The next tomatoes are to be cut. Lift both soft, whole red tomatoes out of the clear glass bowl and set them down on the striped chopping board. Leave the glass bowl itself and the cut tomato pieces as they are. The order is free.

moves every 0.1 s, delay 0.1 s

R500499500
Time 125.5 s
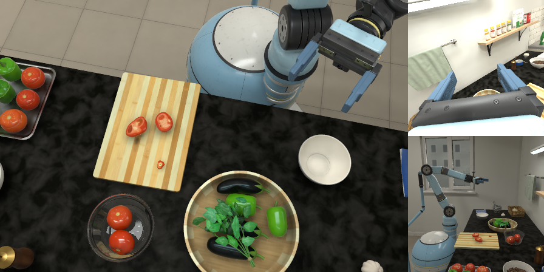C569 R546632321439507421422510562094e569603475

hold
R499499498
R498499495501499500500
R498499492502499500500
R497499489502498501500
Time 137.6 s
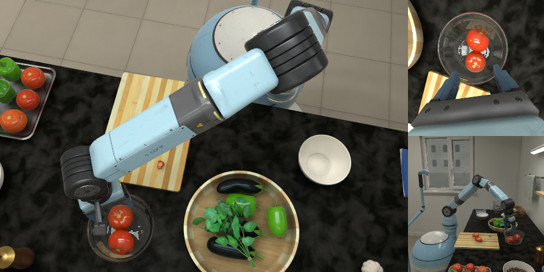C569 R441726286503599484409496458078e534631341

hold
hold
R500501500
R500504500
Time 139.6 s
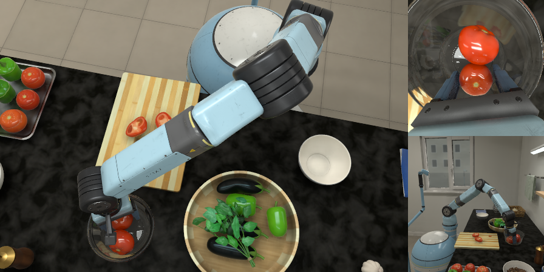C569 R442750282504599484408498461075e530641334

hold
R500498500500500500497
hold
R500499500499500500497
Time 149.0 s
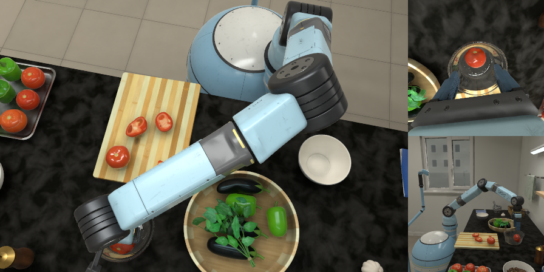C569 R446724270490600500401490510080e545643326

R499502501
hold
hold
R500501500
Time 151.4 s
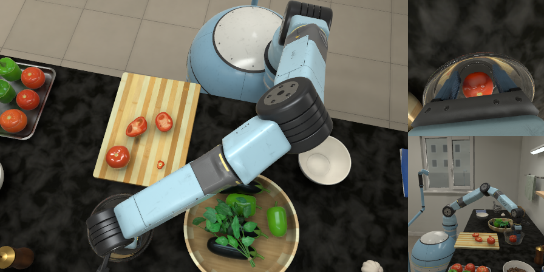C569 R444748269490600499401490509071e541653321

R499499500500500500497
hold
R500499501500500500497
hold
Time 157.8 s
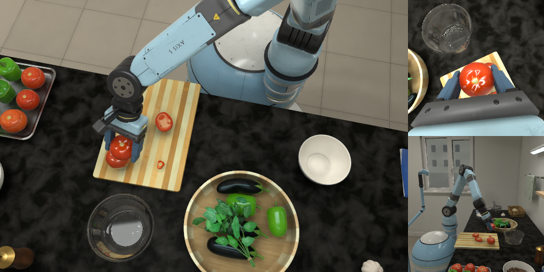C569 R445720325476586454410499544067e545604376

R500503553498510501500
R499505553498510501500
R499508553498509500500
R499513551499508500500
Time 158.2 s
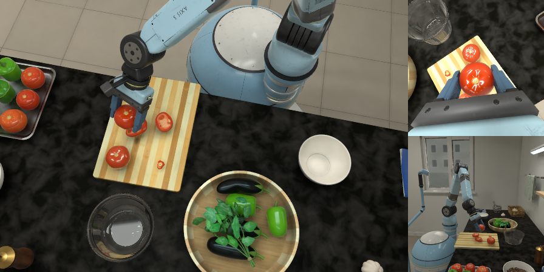C569 R445722348468584455418499557067e546600387

R499517549499508501500
R500520541499507501500
R500521534499505500500
R500521524499503500500
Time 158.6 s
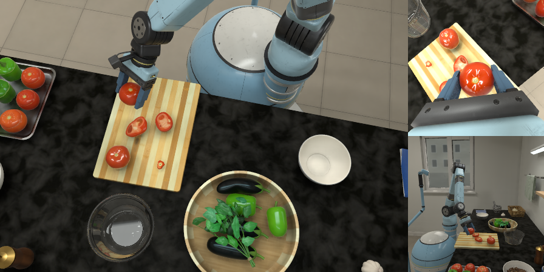C569 R444730368462582458425500567067e542600392

R500518517500503501500
R500513509
R500508505
hold
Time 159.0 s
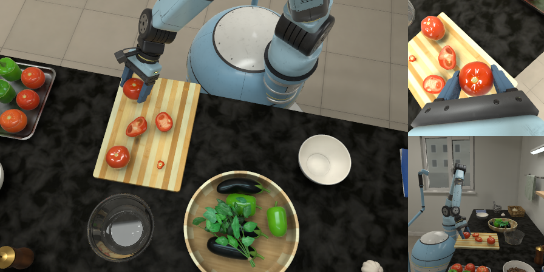C569 R444738376460582459428500569067e536602389

R500500500
hold
hold
R500501500
R500504500
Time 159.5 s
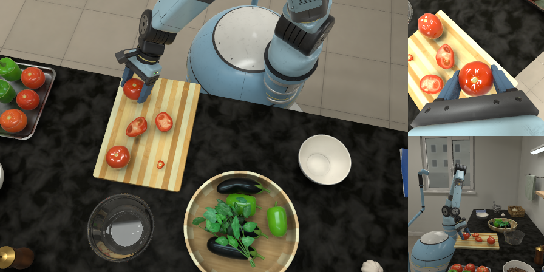C569 R444739376460582459428500569067e535603388

R500508501
R500511501
R500512500500500499500
R500510500
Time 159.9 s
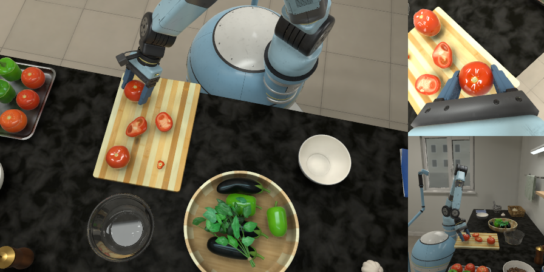C569 R444743376460582459428500569067e532605386

R500506501
R500504500
R500501500
hold
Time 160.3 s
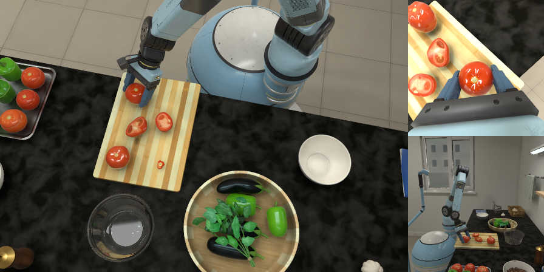C569 R444746376461582459428500569067e529607383

hold
hold
R500500500499500500517
hold
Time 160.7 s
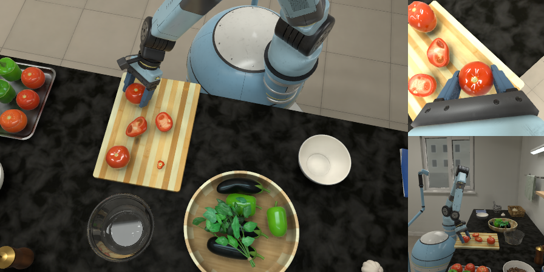C569 R444746376460582459428500569067e529607383

R500500500500500500500
hold
hold
hold
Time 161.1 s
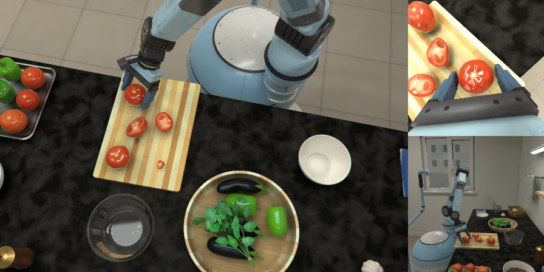C569 R444747376460582459428500570084e528607383

R500497501
R501494502
R503489503
R505483505
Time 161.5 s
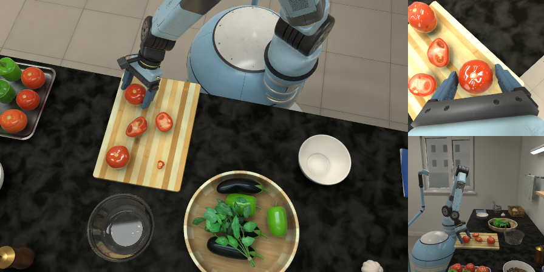C569 R444746377460582459428500569084e529607384

R507476507
R509469510
R510464511
R510463511
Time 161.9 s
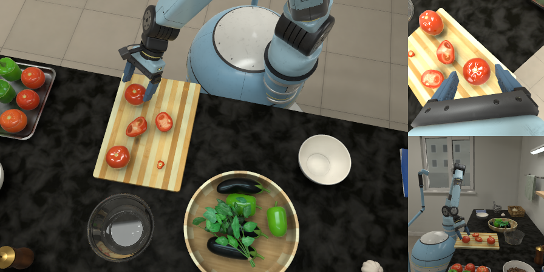C569 R447736380460582459428500570084e538601393

R509467509
R507473508
R505480506
R503486504
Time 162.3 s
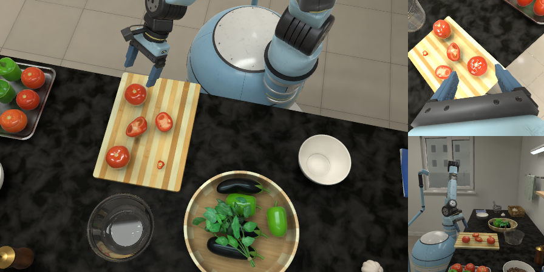C569 R451723384460582459428500570084e552594407

R502492502
hold
hold
hold
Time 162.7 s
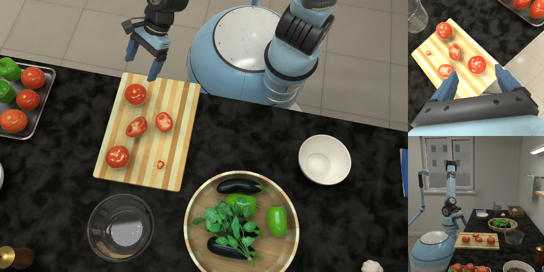C569 R452719385460582459428500569084e556593411

hold
hold
hold
hold
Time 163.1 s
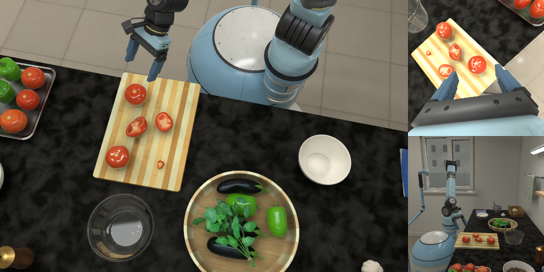C569 R452719385460582459428500569084e555593411

hold
hold
hold
hold
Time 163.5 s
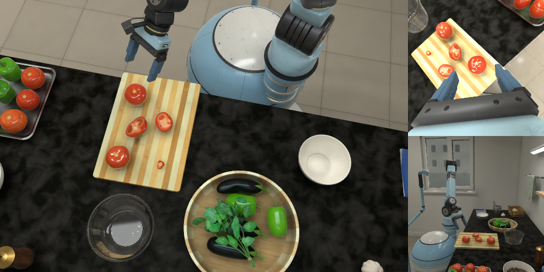C569 R452719385460582459428500569084e555593411

done
